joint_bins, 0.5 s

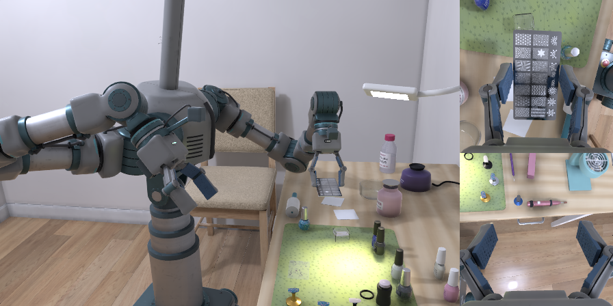R joints 86 126 -44 144 -81 67 19, 319 -445 1028, 67 -12 -73, 6 -97 22, 96. L joints 60 17 -33 116 66 -114 173, 470 37 876, 11 -42 -90, -97 -25 0, 59. Torso joints 213. Base. Camera 589 -1036 1342, -33 89 -33, 94 33 -5

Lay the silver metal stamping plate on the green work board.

128 128 128 128 128 128 129 255 155 82 93 65 107 154 117 150 128 128 128 128
